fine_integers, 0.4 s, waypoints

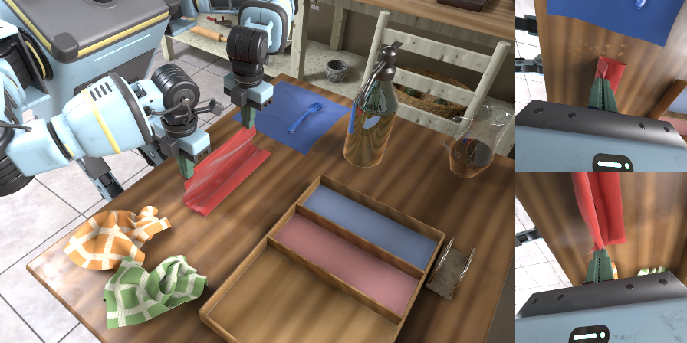R 508 -128 860, -3 -1 -100, 100 0 -3, 1. L 507 86 861, -3 0 -100, 100 0 -3, 2. Base. Camera 991 -496 1446, -43 56 -71, 79 61 0
50829,-12787,85971,-22153,-22101,506,57,50682,8589,86055,-22036,-22024,335,169,0,0,0

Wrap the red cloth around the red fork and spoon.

54060,-12820,85629,-21928,-21876,954,0,53873,8679,85700,-21807,-21770,734,0,9,5,1
